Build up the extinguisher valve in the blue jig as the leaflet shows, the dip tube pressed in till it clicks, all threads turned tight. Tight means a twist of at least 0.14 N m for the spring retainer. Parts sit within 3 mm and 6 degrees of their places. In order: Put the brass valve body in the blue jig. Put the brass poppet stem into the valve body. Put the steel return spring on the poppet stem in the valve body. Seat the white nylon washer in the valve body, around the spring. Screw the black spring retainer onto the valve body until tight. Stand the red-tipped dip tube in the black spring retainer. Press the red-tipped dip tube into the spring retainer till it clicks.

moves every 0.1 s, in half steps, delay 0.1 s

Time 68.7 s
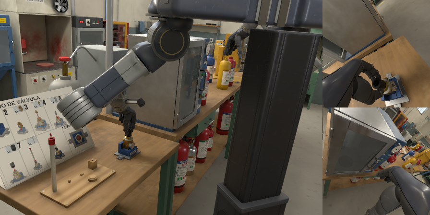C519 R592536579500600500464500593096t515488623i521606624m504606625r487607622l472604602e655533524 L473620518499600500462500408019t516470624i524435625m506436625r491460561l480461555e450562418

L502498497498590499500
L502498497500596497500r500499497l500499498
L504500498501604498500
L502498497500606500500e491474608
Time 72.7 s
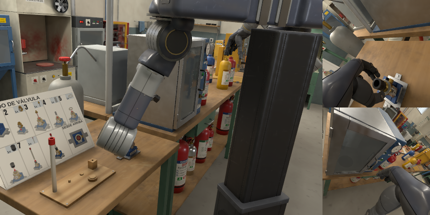C519 R593536579500600500464500593096t515488623i521606624m504606625r487607622l472604602e655533524 L473620518500600501544501410036t516479624i524428625m506428625r490460566l479461559e475580416

hold
Lt499498500i500501500m500502500
Lt499495500i500504500m500505500
L501500498t500495500m500505500
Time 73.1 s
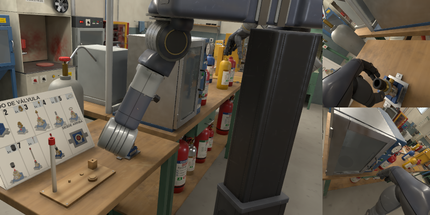C519 R592536579500600500464500593096t515488623i521606624m504606625r487607622l472604602e655533524 L473620518500600501545501411034t515477624i524429625m506429625r490460566l479461559e476581416

Lt500495500i500504500m500505500
L501500498t500496500i500504500m500505500
Lt500496500i500504500m500505500
Lt500501500i500502500m500501500
L500500497500510500500t501493498i500502499m500503498
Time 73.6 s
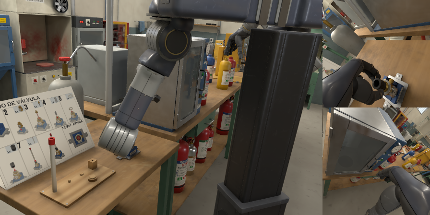C519 R592536579500600500464500593096t515488623i521606624m504606625r487607622l472604602e655533524 L473620519500600500545500411023t515472625i524434625m506435626r490460566l479461559e476581417

L500500497500526500500t501485495i499505498m500506497r500500497l500500498
L500502497500552500500t502478493i499509497m499510496l501500497
L502502497500576500500r500500497
L501500496500586500500t501481494i499510498r500500497l501499498e382410507
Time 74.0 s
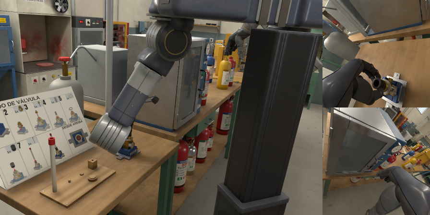C519 R592536579500600500464500593096t515488623i521606624m504606625r487607622l472604602e655533524 L473620518500600500525500403020t516470624i524434625m506436625r490460564l479461558e468576415

L500500497500584497500r500500497l500500498
L500500497500582497500r500500497l500500498e417416540
L500500497500582500500r500500497l500500498
L502500497500582500500
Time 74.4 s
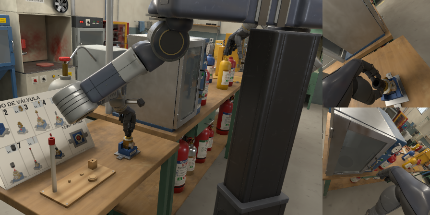C519 R592536579500600500464500593096t515488623i521606624m504606625r487607622l472604602e655533524 L473620518500600500462500407019t516469624i524434625m505436625r490460560l479460555e446557420

L502500497500588500500t500482494i498510497r500499498l500499498
L502500497501596498500
L502500497501602498500
L502500497500606500500r499499498l500499498e497478610
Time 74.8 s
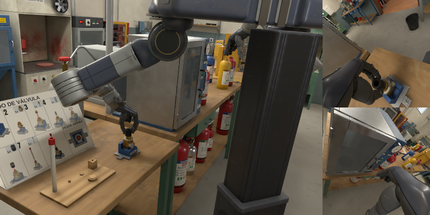C519 R592536579500600500464500593096t515488623i521606624m504606625r487607622l472604602e655533524 L473620518499600500413500451019t516469624i524435625m505436625r491459558l479459553e441552434

L502500497500606500500
L502500497500606500500e515472614
L504500495499606502500r500498499
L504500495499604502500e532472601
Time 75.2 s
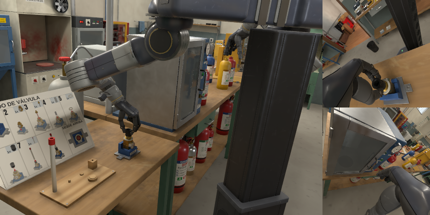C519 R592536579500600500464500593096t515488623i521606624m504606625r487607622l472604602e655533524 L473620519500600501404500528019t516470624i524435625m505436625r490459556l478458551e442547457

L501500496500604500500
L501500496500606500500e536474575
L501500496500588500500
L500500497500546500500
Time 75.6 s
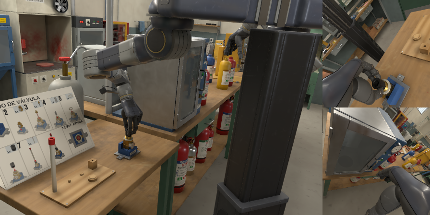C519 R592536579500600500464500593096t515488623i521606624m504606625r487607622l472604602e655533524 L473620519500600500453500588019t516470624i524435625m505436625r490457555l478458551e449541476

L500500497500514500500t499481494m501509496
hold
hold
L499500494500496500500t500489497i499506498m500506498
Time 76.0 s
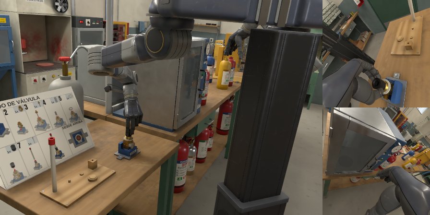C519 R592536579500600500464500593096t515488623i521606624m504606625r487607622l472604602e655533524 L473620519500600500473500596020t515470624i524435625m506436625r490457555l478458551e451540479

L501500496500494500500t501498500i500501500m499501500
L500500497500490500500t501501500i500498500m499499500
L498500496500478500500t501502500i500497500m500497500
L499500494500444500500t501502500i500496500m500496500e485510474
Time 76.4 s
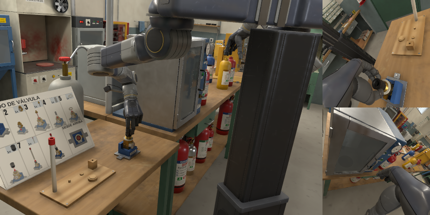C519 R592536579500600500464500593096t515488623i521606624m504606625r487607622l472604602e655533524 L473620519500600500469500595022t515472624i524434625m506435625r490457555l478458551e451540478

L501500496500412500500t501505500i500494500m500494500r500501501l500501501
L498500496501398498500t501505499i500496500m500495500r500501502
L498498496501394498500t500505499r500502506l500501504e468526413
L498498496500394500500t500502500i500499500r500501504l501501504
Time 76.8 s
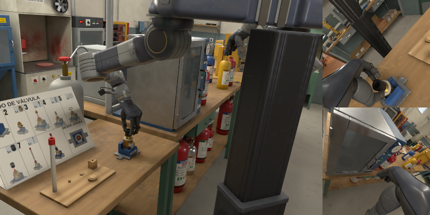C519 R592536579500600500464500593096t515488623i521606624m504606625r487607622l472604602e655533524 L473621518500600500422500563034t515477624i524429625m506429625r490458557l478459551e446544467

L500498497500394500500r500503504l501501506e481526396
L501498498502394501500r500502504
L501500498500394500500t500499500l500501504e498522393
L500500497501396498500l500500502
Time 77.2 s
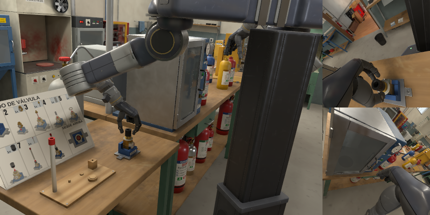C519 R592536579500600500464500593096t515488623i521606624m504606625r487607622l472604602e655533524 L473621518499600500401499487037t515480624i524428625m506428625r490461563l479461557e441550445

L500498497500400500500r500499501e509510412
L502498497500406500500r500499501e521520426
L501500498501412498500r500499501e535538436
L503500500501416498500r500499501
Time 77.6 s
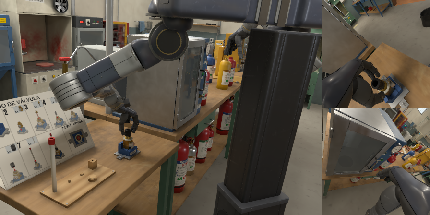C519 R592536579500600500464500593096t515488623i521606624m504606625r487607622l472604602e655533524 L473621518499600499437499422036t515479624i524428625m506428625r490460565l478461559e443554425

L501498498500416500500e564566461
L501498498499414502500e583580472
L498500499499410502500
L497500498500406503500
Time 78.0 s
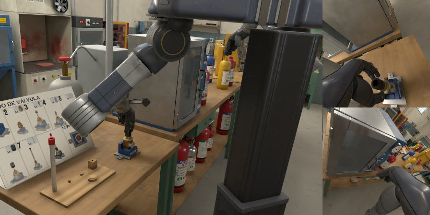C519 R592536579500600500464500593096t515488623i521606624m504606625r487607622l472604602e655533524 L473621518501600500496500400036t515479624i524428625m506428625r490460566l478461559e456567415

L497498498500432503500
L497498498499470502500
hold
L498504496
